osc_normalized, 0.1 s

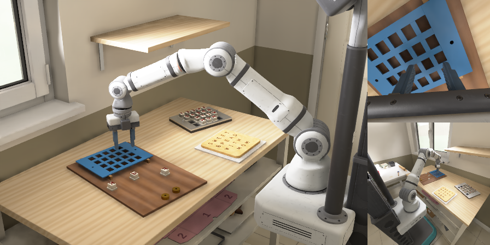R 684 226 75, 0 0 -100, -56 -83 0, 50. Base. Camera -370 1370 834, 52 -76 -40, -82 -57 0

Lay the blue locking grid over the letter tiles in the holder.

[0.022, 0.161, -0.018, -0.002, 0.002, 0.124, 0.10, 0.000, 0.000, 0.000]
